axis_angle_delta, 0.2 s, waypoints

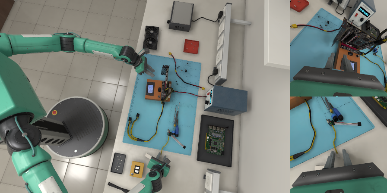R 494 -627 27, 50 27 -82, 48 -88 0, 26. L 731 -188 93, 43 -60 -67, -58 -76 30, 28. Camera 446 -531 1116, 15 23 -96, 83 -56 0

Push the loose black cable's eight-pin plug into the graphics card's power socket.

right position: -1.1 -0.6 2.9; rotation: -0.57 -0.81 -0.11 0.1
left position: 0.0 0.0 0.0
